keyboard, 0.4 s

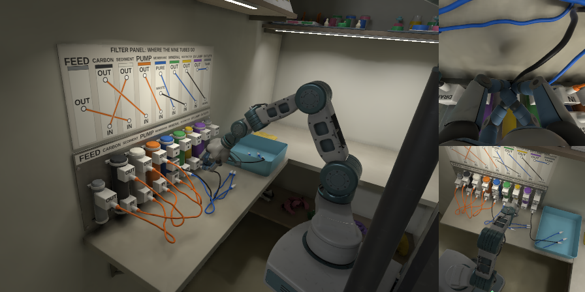R -23 534 1004, -53 80 27, -83 -42 -38, 0, tips 0 -18 155, 11 0 154, 0 -15 132, 0 0 147. Base. Camera 1472, 3 40 92, 100 -8 0

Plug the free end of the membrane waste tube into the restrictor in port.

> a1 thumb 0 -4 4 index 5 0 6 middle 0 4 4 ring -4 0 6
